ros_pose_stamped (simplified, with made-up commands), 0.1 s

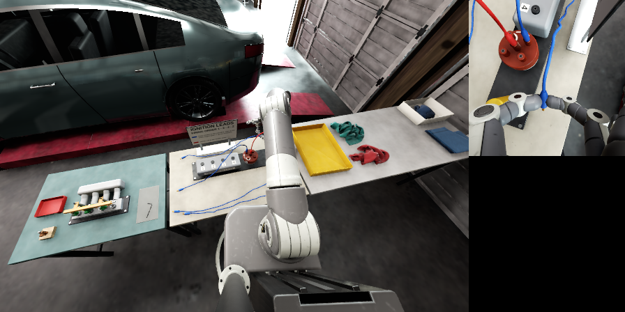R 694 -38 856, -22 37 -90, 90 44 -4, 5, tips 0 -20 157, 30 126 155, 0 8 160, -30 125 156. Base. Camera 10 154 1685, 54 -2 -84, -3 -100 0
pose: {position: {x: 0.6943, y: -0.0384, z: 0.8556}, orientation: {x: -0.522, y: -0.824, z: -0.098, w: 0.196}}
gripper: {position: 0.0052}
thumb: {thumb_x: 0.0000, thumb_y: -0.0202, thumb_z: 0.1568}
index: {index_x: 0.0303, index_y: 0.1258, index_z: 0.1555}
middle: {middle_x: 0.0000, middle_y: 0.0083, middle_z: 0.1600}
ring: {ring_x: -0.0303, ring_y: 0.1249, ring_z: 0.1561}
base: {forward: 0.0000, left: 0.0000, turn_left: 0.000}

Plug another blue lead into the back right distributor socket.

pose: {position: {x: 0.6781, y: -0.0247, z: 0.8633}, orientation: {x: -0.507, y: -0.810, z: -0.136, w: 0.263}}
gripper: {position: 0.0000}
thumb: {thumb_x: 0.0000, thumb_y: -0.0068, thumb_z: 0.1495}
index: {index_x: 0.0303, index_y: 0.1255, index_z: 0.1560}
middle: {middle_x: 0.0000, middle_y: -0.0140, middle_z: 0.1445}
ring: {ring_x: -0.0303, ring_y: 0.1252, ring_z: 0.1558}
